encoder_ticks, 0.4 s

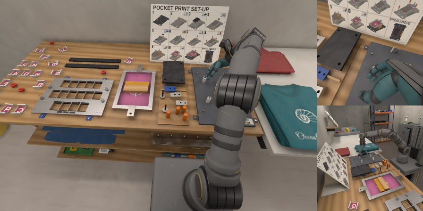R joints -2 36 -33 68 42 86 -8, 521 -52 91, -44 55 -71, 81 -9 -58, 32, tips 12 17 104, 17 61 105, 4 62 105. Torso joints 419. Base. Head 3 54. Camera 13 162 543, 58 3 -81, 5 -100 0
2024,2454,1667,2827,2530,3024,1961,32,12,17,104,17,61,105,4,62,105,419,0,0,2048,2081,2665

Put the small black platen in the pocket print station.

1924,2514,1580,2753,2528,3045,2443,32,12,17,104,17,62,105,4,62,105,419,0,0,2048,2081,2665
